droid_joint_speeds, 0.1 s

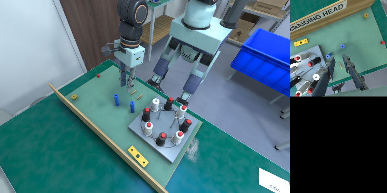R joints 10 32 4 118 -3 21 2, 500 -52 157, 17 0 -99, -11 -99 -1, 31. Torso joints 308. Base. Camera 760 233 589, -49 -34 -80, -63 77 6

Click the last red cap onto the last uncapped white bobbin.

[0.46, 0.18, -0.05, -0.17, 0.13, 0.08, -0.11, 0.78, 0.000, 0.000, 0.000, 0.00]
